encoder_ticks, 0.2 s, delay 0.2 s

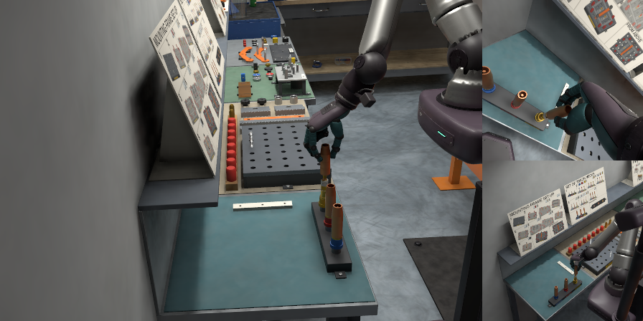R joints 65 42 56 142 43 -32 -70, 383 -48 190, -6 -2 -100, 100 -7 -6, 18, tips 15 29 124, 24 62 126, 6 62 125, -10 43 56, -22 42 51. Torso joints 877. Base. Camera 650 1075 753, -5 -89 -45, -100 8 -6
2787,2522,2681,3664,2541,1685,1257,18,15,29,124,24,62,126,6,62,125,-10,43,56,-22,42,51,877,0,0,2048

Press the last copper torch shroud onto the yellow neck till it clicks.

2764,2664,2629,3648,2437,1584,1268,3,17,43,121,22,54,123,6,55,122,-10,43,56,-21,41,51,876,0,0,2048
